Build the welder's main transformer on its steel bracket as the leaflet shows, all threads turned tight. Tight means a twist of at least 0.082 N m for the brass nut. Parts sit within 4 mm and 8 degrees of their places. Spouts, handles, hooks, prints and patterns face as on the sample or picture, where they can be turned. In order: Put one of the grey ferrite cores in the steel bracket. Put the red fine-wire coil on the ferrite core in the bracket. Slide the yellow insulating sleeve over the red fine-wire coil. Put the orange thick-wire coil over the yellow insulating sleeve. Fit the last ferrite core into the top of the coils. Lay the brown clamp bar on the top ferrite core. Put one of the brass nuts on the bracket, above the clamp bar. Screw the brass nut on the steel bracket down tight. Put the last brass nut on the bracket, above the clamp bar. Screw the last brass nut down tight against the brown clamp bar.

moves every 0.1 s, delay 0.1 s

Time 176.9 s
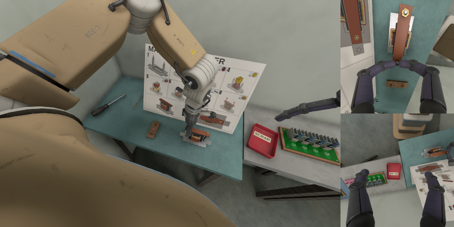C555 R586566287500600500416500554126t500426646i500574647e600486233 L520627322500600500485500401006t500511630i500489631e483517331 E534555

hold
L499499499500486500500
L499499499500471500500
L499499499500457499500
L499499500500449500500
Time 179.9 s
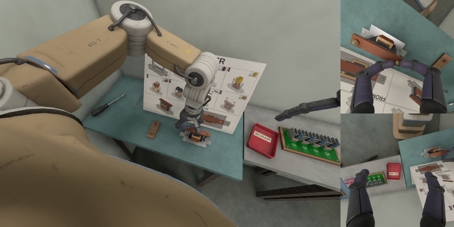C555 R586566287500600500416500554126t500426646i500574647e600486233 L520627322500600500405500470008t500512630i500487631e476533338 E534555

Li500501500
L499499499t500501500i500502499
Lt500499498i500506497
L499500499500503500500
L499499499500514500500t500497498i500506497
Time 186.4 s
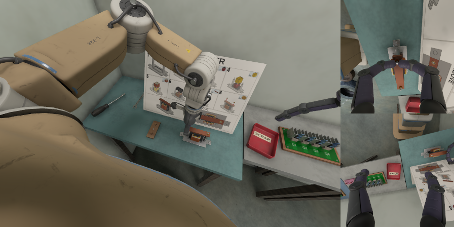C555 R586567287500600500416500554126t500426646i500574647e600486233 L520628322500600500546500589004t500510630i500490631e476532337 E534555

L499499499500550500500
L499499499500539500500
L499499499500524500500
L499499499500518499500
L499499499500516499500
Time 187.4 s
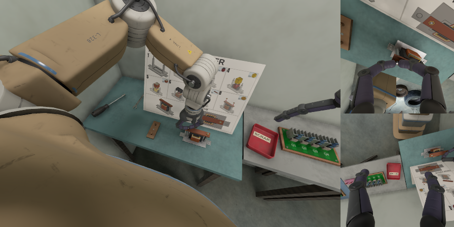C555 R586567287500600500416500554126t500426646i500574647e600486234 L520628322500600500599500513004t500510630i500490631e478527336 E534555

L499499499500516500500
L499499499500517500500
L499499499500517500500
L499499499500517500500
L499499499500517500500
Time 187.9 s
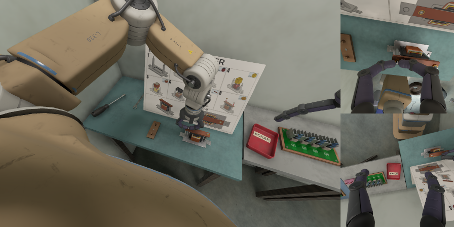C555 R586567287500600500416500554126t500426646i500574647e600486234 L520628322500600500599500485005t500511631i500489631e479525335 E534555

L499500499500517500500e503495497
L499500499500516500500
L499499499501516500500
L499499499500517500500
L499499499500517500500
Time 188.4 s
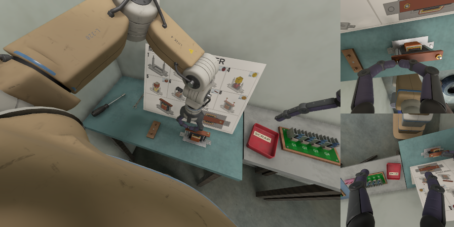C555 R586566287500600500416500554126t500426646i500574647e600486233 L520627322500600500590500457005t500511631i500489631e480522334 E534555

L499499499500516500500
L499499499500516500500
L499499499500516500500
L499499499500516500500
L499499499500516500500
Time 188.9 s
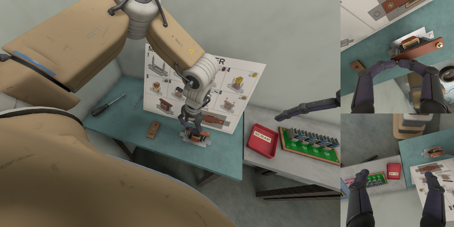C555 R586567287500600500416500554126t500426646i500574647e600486233 L520627322500600500574500432004t500510631i500490631e481521333 E534555

L499499499500516500500
L499499499500516500500
L500499499500516499500e500505501
L500499499500516499500
L499499499500517500500
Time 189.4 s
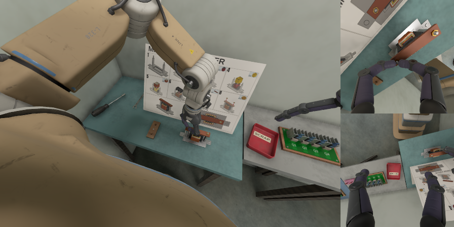C555 R586567287500600500416500554126t500426646i500574647e600486233 L520627322500600500552500414004t500510631i500490631e481520333 E534555

L499499499500516500500
L499500499500510500500
hold
hold
L499499499t500486489i500522484
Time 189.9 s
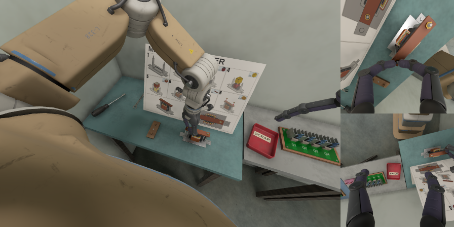C555 R586567287500600500416500554126t500426646i500574647e600486233 L520627322500600500536500407004t500511631i500489631e481520333 E534555

Lt500495497i500509496
Lt500501500i500499500
Lt500503500i500497500
Lt500506500i500494500
Lt500509500i500491500
L500498499t500506499i500493499
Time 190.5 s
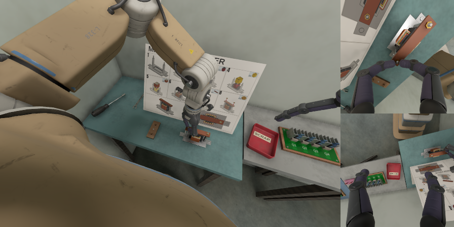C555 R586567287500600500416500554126t500426646i500574647e600486233 L520627322500600500536500407009t500513631i500487631e481520333 E534555

Li500496499
hold
hold
L499499499501489500500t500498500i500501500
L499499499501476500500t500494498i500506497
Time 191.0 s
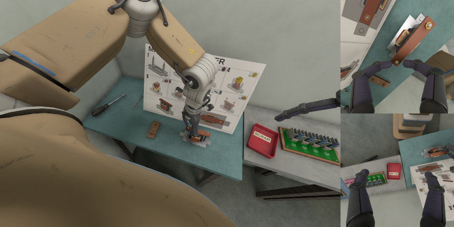C555 R586567287500600500416500554126t500426646i500574647e600486233 L520627322500600500537500407022t500519630i500481630e481520333 E534555

L499499499500463500500t500497500i500503500
L498499499500456500500t500494497i500510496
L498499499500452500500t500502501i500499501
L499499499500452500500t500496498i500508497
L499499499500452500500t500502502i500496503
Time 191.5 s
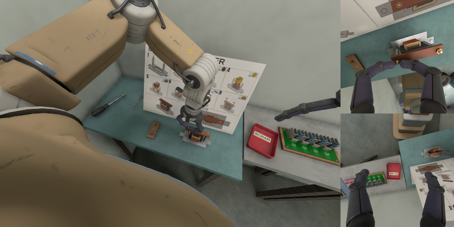C555 R586567287500600500416500554126t500426646i500574647e600486233 L520627321500600500589500455011t500515629i500487628e479524335 E534555

L499499499500452500500i500497502
L499499500500451500500
L499499499500451500500
L499499499500451500500
L499499499500453500500t500494500i500505500e498507502
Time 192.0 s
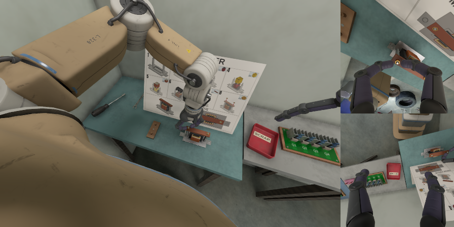C555 R586567287500600500416500554126t500426646i500574647e600486233 L520627321500600500592500539014t500516630i500485630e477529337 E534555

L499499499500459500500i500505500
L499499499500468500500i500505500
L499499499500481500500t500501500i500505500
Li500505500
Lt500497498i500505497
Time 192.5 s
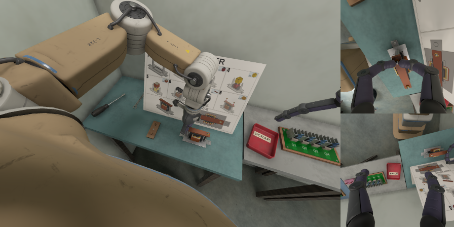C555 R586567287500600500416500554126t500426646i500574647e600486233 L520627321500600500558500582005t500511630i500490631e476532338 E534555

Lt500490493i500515489
L500499500500501500500t500483488i500523481
L500499499500506500500t500482486i500526478
L499499499500512500500t500481487i500527478
L499499499500515500500
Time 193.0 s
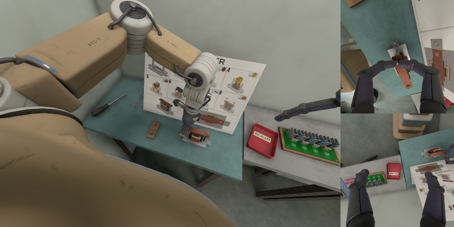C555 R586567287500600500416500554126t500426646i500574647e600486233 L520627322500600500562500579005t500511630i500490631e476532338 E534555

L499499499500516500500
L499499499501516500500t500481486
L499499499501516500500
L499499499500516500500
L499499499500515500500
